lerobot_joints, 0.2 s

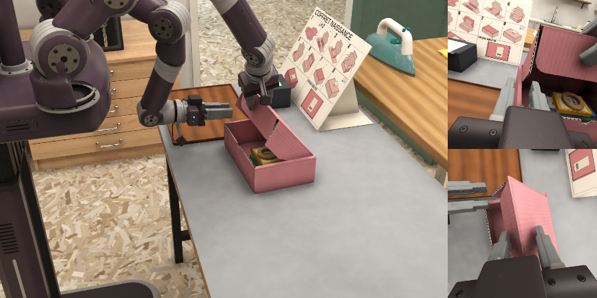R joints -10 47 17 84 -118 -30 41, 536 -5 986, 16 48 -86, 98 4 21, 42. L joints -29 74 34 96 32 -104 14, 469 91 920, 99 3 -12, 4 -100 2, 26. Torso joints 827. Base. Camera 147 -1266 1632, 19 83 -52, 97 -23 -2
{"right_j1.pos": -10.1, "right_j2.pos": 47.3, "right_j3.pos": 17.5, "right_j4.pos": 84.0, "right_j5.pos": -118.5, "right_j6.pos": -30.0, "right_j7.pos": 40.5, "right_grip.pos": 45, "left_j1.pos": -29.4, "left_j2.pos": 74.4, "left_j3.pos": 33.8, "left_j4.pos": 95.9, "left_j5.pos": 32.0, "left_j6.pos": -103.7, "left_j7.pos": 13.9, "left_grip.pos": 28, "t1.pos": 826.5, "forward.pos": 0.0, "left.pos": 0.0, "turn_left.pos": 0.0}

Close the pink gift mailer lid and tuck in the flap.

{"right_j1.pos": -10.2, "right_j2.pos": 47.6, "right_j3.pos": 17.3, "right_j4.pos": 83.8, "right_j5.pos": -118.8, "right_j6.pos": -29.9, "right_j7.pos": 40.9, "right_grip.pos": 43, "left_j1.pos": -25.5, "left_j2.pos": 74.1, "left_j3.pos": 35.6, "left_j4.pos": 98.2, "left_j5.pos": 28.4, "left_j6.pos": -108.0, "left_j7.pos": 8.6, "left_grip.pos": 28, "t1.pos": 826.4, "forward.pos": 0.0, "left.pos": 0.0, "turn_left.pos": 0.0}
